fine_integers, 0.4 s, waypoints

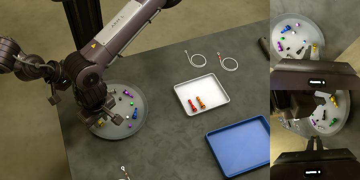R 386 -57 111, 0 73 -68, -9 -68 -73, 9. L 507 -69 48, 0 0 -100, 44 -90 0, 26. Base. Camera 837 -70 824, -45 17 -88, 32 95 1
38602,-5670,11091,-23151,1008,405,888,50669,-6855,4785,-30554,-7123,5,2561,0,0,0

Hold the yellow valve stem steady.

38632,-5575,11116,-23165,1027,409,0,50622,-6661,4809,-30552,-7112,-5,2560,17,-5,-4
